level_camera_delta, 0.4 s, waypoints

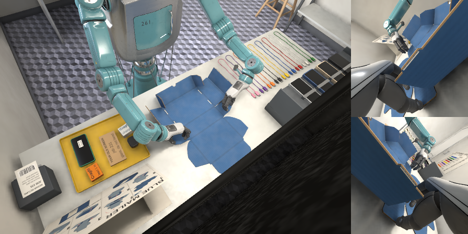R 69 856 379, 29 95 -7, 84 -22 50, 36, tips 16 18 125, 21 69 125, 4 69 125. L 313 856 562, -2 95 -30, 71 23 67, 37, tips 16 -17 126, 21 -70 126, 4 -70 126. Base. Camera 890, 5 87 50, 100 -6 0

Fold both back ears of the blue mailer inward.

R510477508501500499484t502519496i500500500m500499500 L490476493499500501483t502481496i500499500m500500499
